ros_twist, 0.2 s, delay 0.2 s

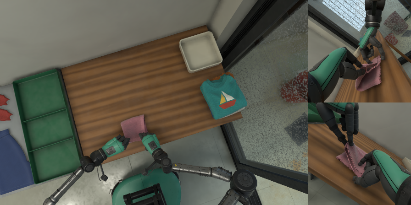R 473 -130 23, 28 25 -93, 94 13 32, 22, tips 15 22 125, 15 74 126, 6 44 74, -10 40 66, -21 39 59. L 494 -57 82, 31 -51 -80, -1 84 -54, 0, tips 16 -36 125, 16 -53 126, 7 -45 63, -10 -43 56, -22 -42 51. Base. Camera 465 -191 1164, 16 -5 -99, -32 -95 0

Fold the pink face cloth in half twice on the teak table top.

right_twist: {linear: {x: 0.015, y: -0.001, z: 0.013}, angular: {x: -0.06, y: 0.41, z: 0.00}}
right_gripper: {position: 0.012}
right_thumb: {thumb_x: 0.000, thumb_y: 0.005, thumb_z: 0.000}
right_index: {index_x: 0.001, index_y: -0.010, index_z: -0.001}
right_middle: {middle_x: 0.000, middle_y: 0.000, middle_z: 0.000}
right_ring: {ring_x: 0.000, ring_y: 0.000, ring_z: 0.000}
right_little: {little_x: 0.000, little_y: 0.000, little_z: 0.000}
left_twist: {linear: {x: 0.000, y: 0.000, z: 0.000}, angular: {x: 0.00, y: 0.00, z: 0.00}}
left_gripper: {position: 0.000}
left_thumb: {thumb_x: 0.000, thumb_y: 0.000, thumb_z: 0.000}
left_index: {index_x: 0.000, index_y: 0.000, index_z: 0.000}
left_middle: {middle_x: 0.000, middle_y: 0.000, middle_z: 0.000}
left_ring: {ring_x: 0.000, ring_y: 0.000, ring_z: 0.000}
left_little: {little_x: 0.000, little_y: 0.000, little_z: 0.000}
cmd_vel: {linear: {x: 0.002, y: 0.000}, angular: {z: 0.00}}
